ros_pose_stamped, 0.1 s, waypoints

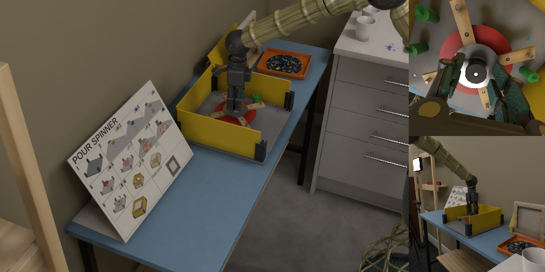R 802 -80 93, 0 0 -100, 18 -98 0, 50. Base. Camera 331 1327 1173, 30 -71 -64, -92 -38 -1
pose: {position: {x: 0.8016, y: -0.0802, z: 0.0931}, orientation: {x: 0.996, y: 0.091, z: 0.002, w: 0.001}}
gripper: {position: 0.0504}
base: {forward: 0.0000, left: 0.0000, turn_left: 0.000}

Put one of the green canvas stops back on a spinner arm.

pose: {position: {x: 0.8018, y: -0.0804, z: 0.1058}, orientation: {x: 0.995, y: 0.095, z: 0.002, w: -0.001}}
base: {forward: -0.0002, left: 0.0000, turn_left: 0.001}
